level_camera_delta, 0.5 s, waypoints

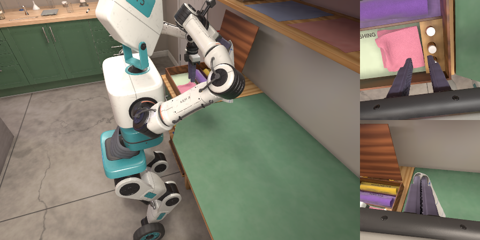R 194 364 903, 69 57 45, 41 22 -89, 2. L 64 680 1169, 0 100 0, 31 0 -95, 33. Base. Camera 812, -1 66 75, 100 1 0

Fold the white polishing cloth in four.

R481522513499500506499 B500500500
